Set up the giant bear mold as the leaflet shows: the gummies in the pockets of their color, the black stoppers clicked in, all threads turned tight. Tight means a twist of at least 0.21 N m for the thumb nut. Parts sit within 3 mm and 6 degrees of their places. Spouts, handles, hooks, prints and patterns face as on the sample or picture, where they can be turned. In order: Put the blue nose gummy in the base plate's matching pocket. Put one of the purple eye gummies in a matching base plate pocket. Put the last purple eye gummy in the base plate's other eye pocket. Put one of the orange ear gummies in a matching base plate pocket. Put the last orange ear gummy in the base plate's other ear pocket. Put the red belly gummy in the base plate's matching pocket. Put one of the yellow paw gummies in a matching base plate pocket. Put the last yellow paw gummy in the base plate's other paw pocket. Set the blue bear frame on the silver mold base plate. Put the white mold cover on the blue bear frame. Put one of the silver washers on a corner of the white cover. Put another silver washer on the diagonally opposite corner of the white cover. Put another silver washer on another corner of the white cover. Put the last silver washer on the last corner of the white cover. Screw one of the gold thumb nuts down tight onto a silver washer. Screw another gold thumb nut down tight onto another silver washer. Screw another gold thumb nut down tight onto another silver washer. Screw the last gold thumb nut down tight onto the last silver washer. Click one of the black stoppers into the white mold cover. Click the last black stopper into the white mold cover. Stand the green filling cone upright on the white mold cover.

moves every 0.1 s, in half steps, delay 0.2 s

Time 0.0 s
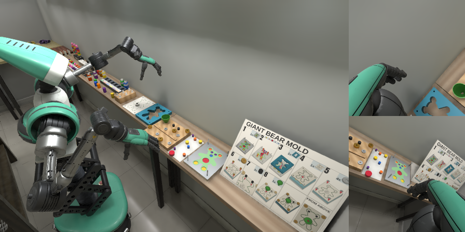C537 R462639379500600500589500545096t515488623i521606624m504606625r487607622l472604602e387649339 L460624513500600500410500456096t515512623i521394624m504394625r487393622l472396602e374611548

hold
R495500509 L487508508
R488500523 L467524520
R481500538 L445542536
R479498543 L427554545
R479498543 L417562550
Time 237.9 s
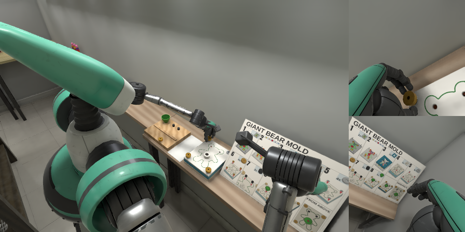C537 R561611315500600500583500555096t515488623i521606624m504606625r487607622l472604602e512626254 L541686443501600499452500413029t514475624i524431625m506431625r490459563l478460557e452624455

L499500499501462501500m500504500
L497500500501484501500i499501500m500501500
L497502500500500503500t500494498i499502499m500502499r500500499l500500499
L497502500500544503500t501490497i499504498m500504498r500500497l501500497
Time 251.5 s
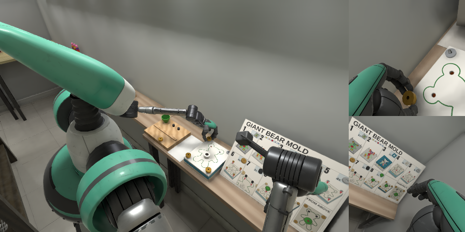C537 R561611315500600500583500555096t515488623i521606624m504606625r487607622l472604602e512626254 L541686443501600499419500441026t516474624i524433625m506433625r490459557l478459552e438643453

L501500499501386501500i500501500m500501500
L499500499500402503500t499495499i500502499m500502499r500500506l501501505
L497502497501438504500t500491498i499503499m500504499r500499498l500499498
L497502500501484504500t501489498i499504499m500504499r500500497l501500497
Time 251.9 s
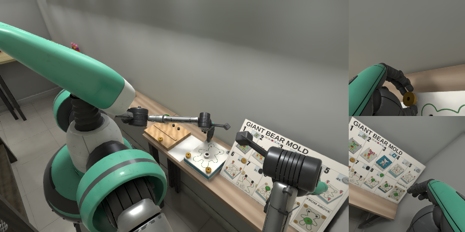C537 R561611315500600500583500555096t515488623i521606624m504606625r487607622l472604602e512626254 L541686444502600499483499402024t515473624i524435625m506434625r490460565l479461559e452646439

L499500501501544501500i499504499m500505499r500500497l501500497e470500532
L499500501500590500500t502491498i500505499r500500497l501500498
L497502500499612501500t502490498i500505499l500500498
L497502500499618501500r500500497l500500498e421488573
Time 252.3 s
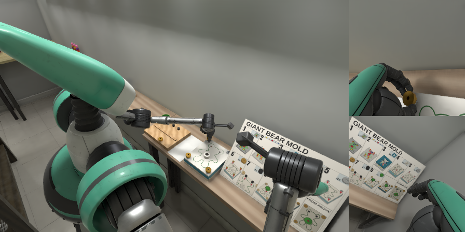C537 R561611315500600500583500555096t515488623i521606624m504606625r487607622l472604602e512626254 L541686443501600500455500411021t515471624i523435625m506436625r490460561l479460555e449646443

L500502500499618501500r500500497l500500498
L500502500500618500500
L500500500499616499500
L500502500499612499500t499490498r499499498l500499499e482458534
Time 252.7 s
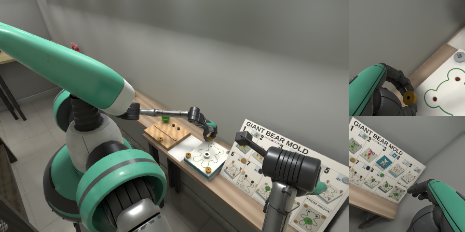C537 R561611315500600500583500555096t515488623i521606624m504606625r487607622l472604602e512626254 L541686443500600500408500462020t516471624i524435625m507436625r491460558l479460553e435642455

L500502500497606500500
L500500500497602500500
L500500500497602500500t500491497r500498499l500499499
L500500500499602499500t500492498r500499500
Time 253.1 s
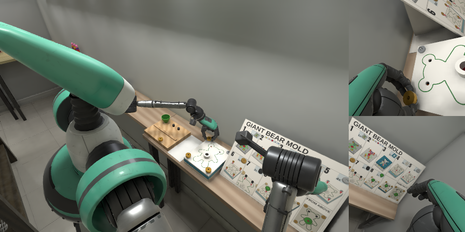C537 R561611315500600500583500555096t515488623i521606624m504606625r487607622l472604602e512626254 L541686444500600500406500535020t515471624i524435625m507435625r490459557l479459552e435635460

L501500499499576499500t500497499i500502499m500502499
L501500499499538499500t500500501i500499500m500499500r500501500l500501501
L500500500500482500500t500501500r500501500
L497500500501432501500t500501500i500497500m500497500
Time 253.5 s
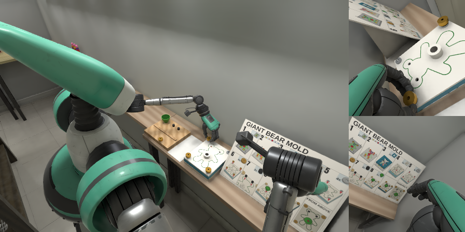C537 R561611315500600500583500555096t515488623i521606624m504606625r487607622l472604602e512626254 L541686444500600499435501576022t515472625i524435625m507436625r490458557l478459551e445633456

L496502498500402500500t500501499i500497500m500497500e432524523
L499500496500392497500t500502500m500497500e445550495
L500498497501388499500i500499500e465564472
L501498499500384500500i500501500
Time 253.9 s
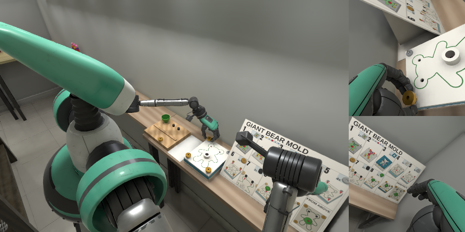C537 R561611315500600500583500555096t515488623i521606624m504606625r487607622l472604602e512626254 L541686443500600499404500529027t515474624i524432625m507432625r490459557l478460552e434639458

L501498499500384500500i500501500r500500502l501500501
L501498499501384499500i500500501r500501504l500500503
L500498500503382500500i500499500l501501503
L500500500501382501500i500499500r500501506l500501502
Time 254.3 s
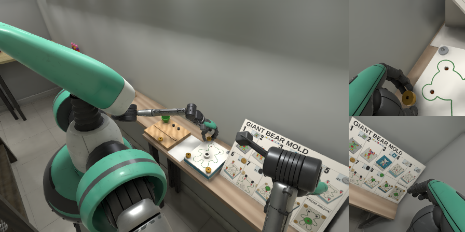C537 R561611315500600500583500555096t515488623i521606624m504606625r487607622l472604602e512626254 L541686443501600498418500443028t515475625i524432625m507431625r490460559l478460554e435648450

L501500499501384501500t500495500i500505500m500504500r500500506l501501505
L501500499501390501500i500504500
L501498499503414503500i500504500m500504500
L499500499501450504500t501497499i500500499m499500500
